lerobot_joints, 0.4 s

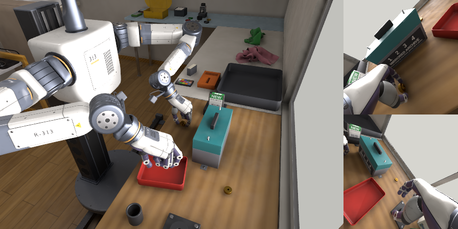R joints 125 74 -120 119 89 -53 18, 501 -286 181, 0 0 -100, 88 47 0, 44, tips 15 18 124, 24 76 125, 6 76 125, -10 40 66, -21 39 60. L joints 88 33 -111 130 37 -83 103, 437 75 17, 0 4 -100, -100 5 0, 17, tips 16 -24 125, 15 -69 125, 7 -43 72, -10 -42 63, -22 -39 58. Torso joints 570. Base. Camera 692 -637 659, -31 72 -62, 93 37 -3
{"right_j1.pos": 125.0, "right_j2.pos": 74.3, "right_j3.pos": -120.3, "right_j4.pos": 119.0, "right_j5.pos": 88.9, "right_j6.pos": -53.2, "right_j7.pos": 17.9, "right_grip.pos": 46, "right_thumb_x.pos": 14.7, "right_thumb_y.pos": 17.5, "right_thumb_z.pos": 124.4, "right_index_x.pos": 23.6, "right_index_y.pos": 75.9, "right_index_z.pos": 125.4, "right_middle_x.pos": 6.0, "right_middle_y.pos": 76.5, "right_middle_z.pos": 125.0, "right_ring_x.pos": -9.8, "right_ring_y.pos": 40.4, "right_ring_z.pos": 65.8, "right_little_x.pos": -21.2, "right_little_y.pos": 38.7, "right_little_z.pos": 59.5, "left_j1.pos": 87.7, "left_j2.pos": 32.6, "left_j3.pos": -111.5, "left_j4.pos": 129.8, "left_j5.pos": 36.8, "left_j6.pos": -83.2, "left_j7.pos": 103.5, "left_grip.pos": 18, "left_thumb_x.pos": 15.6, "left_thumb_y.pos": -24.2, "left_thumb_z.pos": 124.5, "left_index_x.pos": 15.4, "left_index_y.pos": -69.5, "left_index_z.pos": 125.3, "left_middle_x.pos": 6.5, "left_middle_y.pos": -43.0, "left_middle_z.pos": 72.2, "left_ring_x.pos": -9.9, "left_ring_y.pos": -41.8, "left_ring_z.pos": 62.7, "left_little_x.pos": -21.8, "left_little_y.pos": -39.2, "left_little_z.pos": 58.2, "t1.pos": 570.0, "forward.pos": 0.0, "left.pos": 0.0, "turn_left.pos": 0.0}

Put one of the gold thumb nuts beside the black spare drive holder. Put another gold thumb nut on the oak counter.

{"right_j1.pos": 125.0, "right_j2.pos": 74.2, "right_j3.pos": -120.2, "right_j4.pos": 118.9, "right_j5.pos": 88.9, "right_j6.pos": -53.3, "right_j7.pos": 17.9, "right_grip.pos": 45, "right_thumb_x.pos": 14.5, "right_thumb_y.pos": 17.2, "right_thumb_z.pos": 124.4, "right_index_x.pos": 23.5, "right_index_y.pos": 75.9, "right_index_z.pos": 125.4, "right_middle_x.pos": 6.0, "right_middle_y.pos": 76.9, "right_middle_z.pos": 124.9, "right_ring_x.pos": -9.9, "right_ring_y.pos": 40.4, "right_ring_z.pos": 65.4, "right_little_x.pos": -21.0, "right_little_y.pos": 38.7, "right_little_z.pos": 59.7, "left_j1.pos": 76.4, "left_j2.pos": 56.0, "left_j3.pos": -107.2, "left_j4.pos": 131.7, "left_j5.pos": 20.8, "left_j6.pos": -46.1, "left_j7.pos": 111.0, "left_grip.pos": 18, "left_thumb_x.pos": 14.6, "left_thumb_y.pos": -24.2, "left_thumb_z.pos": 124.5, "left_index_x.pos": 15.4, "left_index_y.pos": -69.6, "left_index_z.pos": 125.2, "left_middle_x.pos": 6.5, "left_middle_y.pos": -43.9, "left_middle_z.pos": 73.8, "left_ring_x.pos": -9.9, "left_ring_y.pos": -40.8, "left_ring_z.pos": 64.9, "left_little_x.pos": -20.8, "left_little_y.pos": -39.1, "left_little_z.pos": 59.5, "t1.pos": 569.7, "forward.pos": 0.0, "left.pos": 0.1, "turn_left.pos": 0.0}
